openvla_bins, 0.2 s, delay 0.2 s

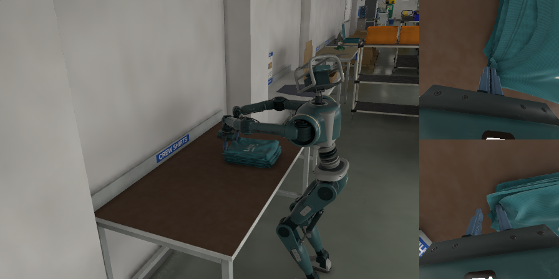R 177 -9 2579, -6 91 41, 91 22 -35, 30. L 103 63 2396, -7 91 41, 91 22 -35, 2. Base. Camera 1829, -5 -93 -37

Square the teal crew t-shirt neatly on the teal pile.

128 126 127 128 128 128 70 128 128 128 128 128 128 0 128 128 128
